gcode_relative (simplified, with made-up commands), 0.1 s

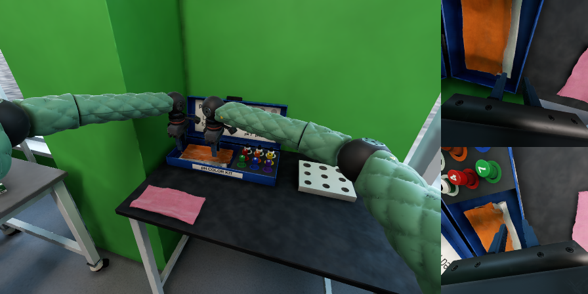R 924 87 919, 11 -2 -99, -96 24 -12, 32. L 964 247 920, 11 -2 -99, -96 24 -11, 32. Base. Camera 158 10 1387, 86 6 -50, 8 -100 0

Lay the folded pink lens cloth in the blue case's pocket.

T1 G91 G1 X-20.1 Y4.3 Z-0.5
T2 G91 G1 X-19.3 Y4.6 Z0.2 A0.3 B0.8 C0.0 S32.3
